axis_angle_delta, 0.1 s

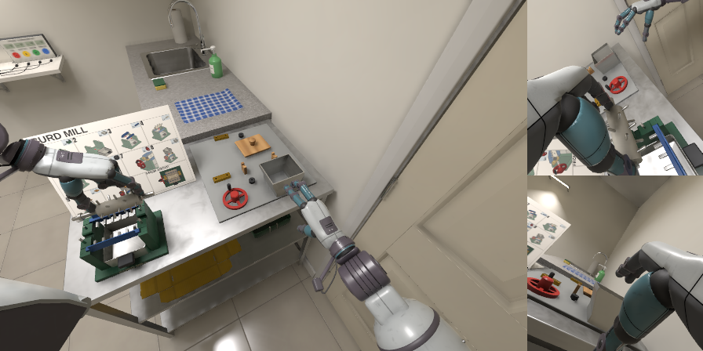R 480 -28 981, 63 44 -64, 53 36 77, 119, tips 21 -13 152, 30 129 154, 6 129 155. L 360 441 1097, 2 -1 -100, -57 82 -2, 64, tips 22 -1 154, 22 -114 155, 9 -55 78. Base. Camera 105 13 1546, 66 11 -75, 16 -99 0

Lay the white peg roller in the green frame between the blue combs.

right rotation: -0.67 0.00 -0.74 0.1; thumb: 0.0 0.1 0.0; index: 0.0 -0.1 0.0; middle: 0.0 0.0 0.0
left position: -3.0 2.6 -2.3; rotation: 0.04 1.00 -0.05 0.5; gripper: 4.8; thumb: 0.0 -3.0 -0.1; index: 0.2 3.0 0.0; middle: 0.0 0.0 0.0
base: 0.0 0.0 0.0
